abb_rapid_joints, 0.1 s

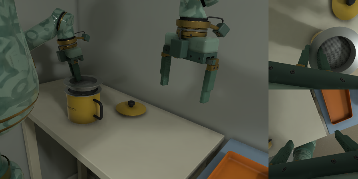R joints 88 48 -106 107 -123 88 -145, 416 -228 246, 0 0 -100, 0 -100 0, 110. L joints -3 1 -3 122 131 135 133, 345 230 148, 20 -1 -98, 1 -100 1, 20. Torso joints 536. Base. Camera 42 -514 417, 58 73 -37, 79 -61 6
T_ROB_R: MoveAbsJ [88.4,47.8,-105.7,107.4,-122.9,87.7,-144.8], vmax, fine, tool0;
T_ROB_R: g_MoveTo 110.0;
T_ROB_L: MoveAbsJ [-2.9,1.2,-2.7,121.9,130.8,134.8,133.5], vmax, fine, tool0;
T_ROB_L: g_MoveTo 20.4;
Set_torso [535.7];
Set_base [0.0,0.0,0.0];

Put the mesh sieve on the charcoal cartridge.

T_ROB_L: MoveAbsJ [-3.1,0.9,-2.1,121.8,131.5,134.3,133.4], vmax, fine, tool0;
T_ROB_L: g_MoveTo 0.0;
Set_base [0.0,-0.2,0.0];
